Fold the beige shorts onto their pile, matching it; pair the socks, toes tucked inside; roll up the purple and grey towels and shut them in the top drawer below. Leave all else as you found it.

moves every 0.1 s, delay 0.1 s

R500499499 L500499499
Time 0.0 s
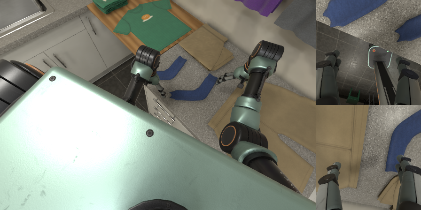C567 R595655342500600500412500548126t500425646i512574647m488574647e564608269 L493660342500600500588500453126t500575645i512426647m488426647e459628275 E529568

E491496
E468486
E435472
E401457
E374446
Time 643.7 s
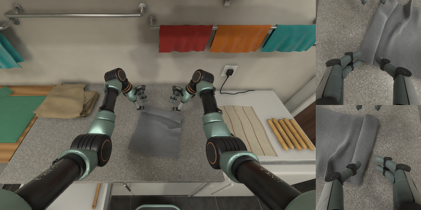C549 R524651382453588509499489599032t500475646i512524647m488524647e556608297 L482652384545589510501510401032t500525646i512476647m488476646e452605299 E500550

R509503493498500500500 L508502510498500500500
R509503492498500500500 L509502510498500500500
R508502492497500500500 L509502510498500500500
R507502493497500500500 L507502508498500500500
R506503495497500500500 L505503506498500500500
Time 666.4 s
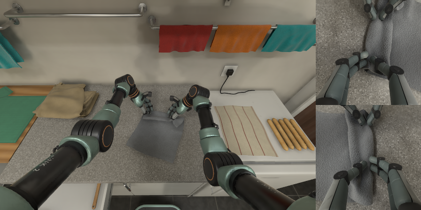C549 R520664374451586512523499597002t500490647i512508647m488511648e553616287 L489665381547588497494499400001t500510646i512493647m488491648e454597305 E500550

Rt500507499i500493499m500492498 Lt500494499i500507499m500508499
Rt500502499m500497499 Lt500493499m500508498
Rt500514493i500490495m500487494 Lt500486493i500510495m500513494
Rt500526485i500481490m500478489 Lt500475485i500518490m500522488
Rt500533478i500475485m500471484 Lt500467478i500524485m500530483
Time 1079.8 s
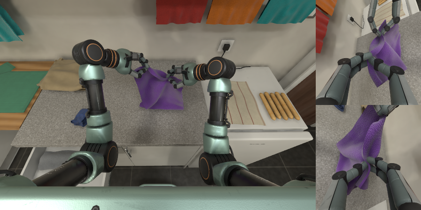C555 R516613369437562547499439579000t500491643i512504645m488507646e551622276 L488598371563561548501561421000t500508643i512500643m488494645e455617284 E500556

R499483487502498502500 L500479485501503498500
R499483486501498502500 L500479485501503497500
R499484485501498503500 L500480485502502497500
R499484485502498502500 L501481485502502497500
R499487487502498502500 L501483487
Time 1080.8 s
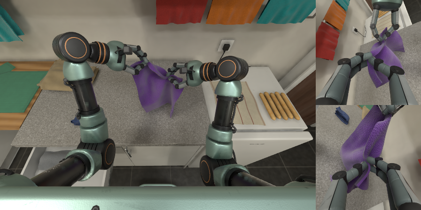C555 R515603361432557546498436577000t500491643i512504645m488507646e551622274 L489585361569555547501564423000t500508643i512500643m488494645e454616286 E500556

hold
hold
hold
hold
hold
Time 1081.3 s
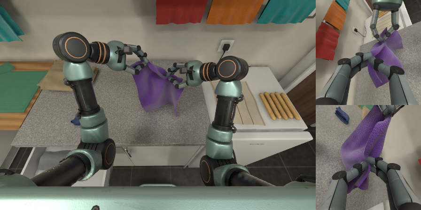C555 R515603361432557546498436577000t500491643i512504645m488507646e551622275 L489585362569555547501564423000t500508643i512500643m488494645e454616286 E500556

hold
hold
hold
hold
hold
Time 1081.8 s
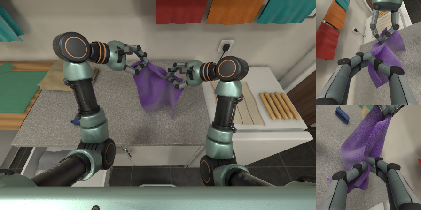C555 R515603361432557546498436577000t500491643i512504645m488507646e551622274 L489585362569555547501564423000t500508643i512500643m488494645e454616286 E500556

hold
hold
hold
hold
hold
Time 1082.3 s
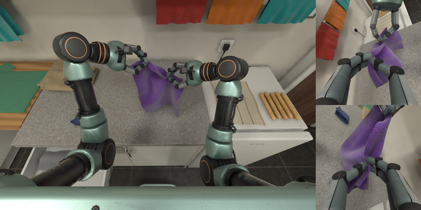C555 R515603361432557546498436577000t500491643i512504645m488507646e551622274 L489585362569555547501564423000t500508643i512500643m488494645e454616286 E500556

hold
hold
hold
hold
hold
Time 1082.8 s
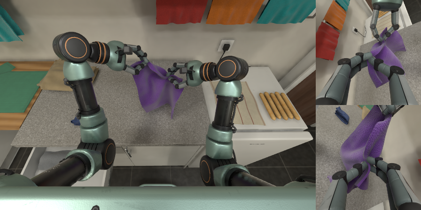C555 R515603361432557546498436577000t500491643i512504645m488507646e551622274 L489585362569555547501564423000t500508643i512500643m488494645e454616286 E500556

hold
hold
hold
hold
hold
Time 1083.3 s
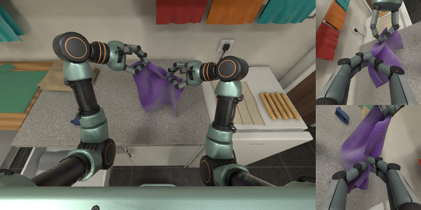C555 R515603361432557546498436577000t500491643i512504645m488507646e551622274 L489585362569555547501564423000t500508643i512500643m488494645e454616286 E500556

hold
hold
hold
hold
hold
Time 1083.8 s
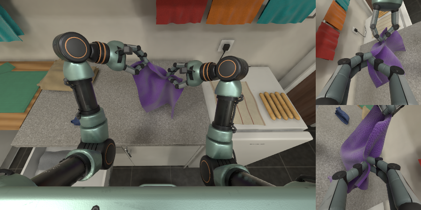C555 R515603361432557546498436577000t500491643i512504645m488507646e551622274 L489585362569555547501564423000t500508643i512500643m488494645e454616286 E500556

hold
hold
hold
hold
R500503502 L500503501
R500507505 L500507505500499502500
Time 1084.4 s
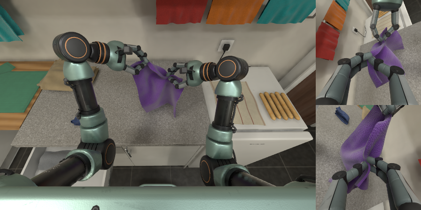C555 R515603361432557546498436577000t500491643i512504645m488507646e551622274 L489585362569555547501564424000t500508643i512500643m488494645e454616286 E500556

R500512509500501499500 L500512509500498503500
R500515512 L501515513500498502500
R500516514500502498500 L500517514500498502500
R500516514 L500517515500497503500
R499515514501501498500 L500516515501497503500
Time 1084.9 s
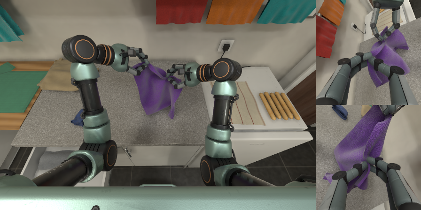C555 R515611367434559547499437577000t500491643i512504645m488507646e551622275 L489593368565558549501564423000t500508643i512500643m488494645e456616284 E500556

R500515514501501498500 L500515514501498503500
R500514514501502498500 L499516515501498502500
R500514514501502498500 L499515515501498502500
R500514514501502498500 L499515515501498502500
R500513514501502498500 L500514515501498502500
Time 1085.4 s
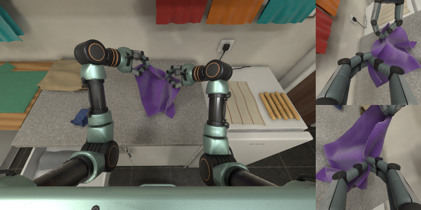C555 R515620376437560549498436577000t500491643i512504645m488507646e551622276 L489603377560560552501565424000t500508643i512500643m488494645e457616284 E500556

R500513513501502498500 L500515515500498502500
R501514514501502498500 L500516515501498502500
R501513514501502498500 L499515516501498502500
R500513514501502498500 L499515516501498502500
R500513514502502498500 L499514516502498502500
